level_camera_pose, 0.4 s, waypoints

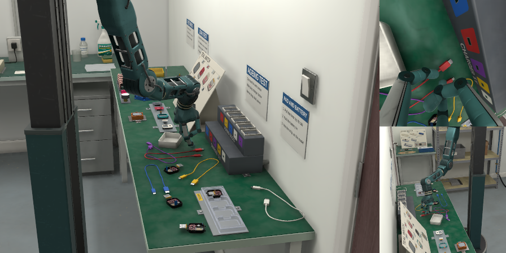R 22 738 1792, 28 96 -8, 63 -24 -74, 21, tips 0 -18 147, -18 -11 99, -15 9 152. Base. Camera 775, 0 35 94, 100 -1 0
R505685698528596492563476426021t500500500i500500500m500500500 B500500500

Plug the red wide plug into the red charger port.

R506691699530595495569474432022t500499500i500500501m499501501
